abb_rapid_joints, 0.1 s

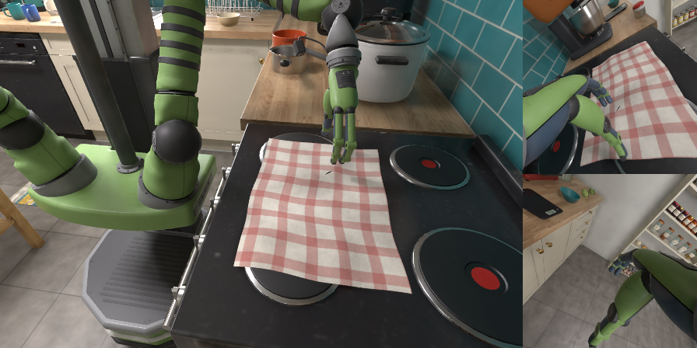R joints -51 42 -29 49 -16 69 29, 684 50 1118, 0 0 -100, 100 0 0, 118, tips 15 -28 141, 23 110 144, 6 110 144. L joints 33 -36 -38 116 6 56 -67, 114 619 965, -1 0 -100, -97 -23 1, 90, tips 15 12 143, 23 -94 144, 6 -94 144. Torso joints 268. Camera 637 550 1303, -76 -12 -64, -15 99 -1
T_ROB_R: MoveAbsJ [-50.8,42.0,-28.9,49.4,-16.0,68.9,28.5], vmax, fine, tool0;
T_ROB_R: g_MoveTo 118.1;
T_ROB_R: Set_thumb [15.1,-27.7,140.8];
T_ROB_R: Set_index [23.2,110.2,143.8];
T_ROB_R: Set_middle [6.2,110.4,143.8];
T_ROB_L: MoveAbsJ [33.2,-35.7,-37.5,115.7,5.6,56.5,-67.2], vmax, fine, tool0;
T_ROB_L: g_MoveTo 90.4;
T_ROB_L: Set_thumb [15.2,11.8,142.8];
T_ROB_L: Set_index [22.9,-93.6,144.1];
T_ROB_L: Set_middle [6.2,-93.6,143.6];
Set_torso [268.0];

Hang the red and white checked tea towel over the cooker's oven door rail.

T_ROB_L: MoveAbsJ [30.1,-35.1,-41.4,118.4,5.5,53.9,-71.2], vmax, fine, tool0;
T_ROB_L: g_MoveTo 90.5;
T_ROB_L: Set_thumb [15.2,11.3,143.4];
T_ROB_L: Set_index [23.0,-93.6,144.1];
T_ROB_L: Set_middle [6.9,-93.8,143.6];
